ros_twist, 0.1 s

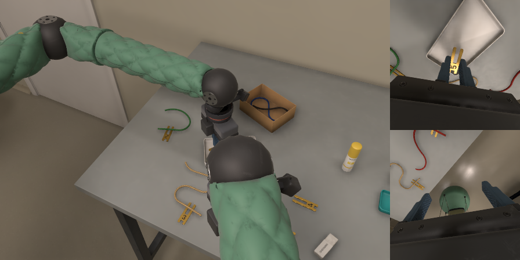R 681 -163 187, 0 0 -100, 0 -100 0, 110. L 822 135 44, 0 0 -100, -1 -100 0, 19. Camera 530 -377 759, 27 62 -74, 88 -46 -6

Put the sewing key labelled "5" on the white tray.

right_twist: {linear: {x: 0.000, y: 0.000, z: 0.000}, angular: {x: 0.00, y: 0.00, z: 0.00}}
right_gripper: {position: 0.110}
left_twist: {linear: {x: 0.000, y: 0.005, z: -0.001}, angular: {x: 0.00, y: 0.00, z: 0.00}}
left_gripper: {position: 0.000}
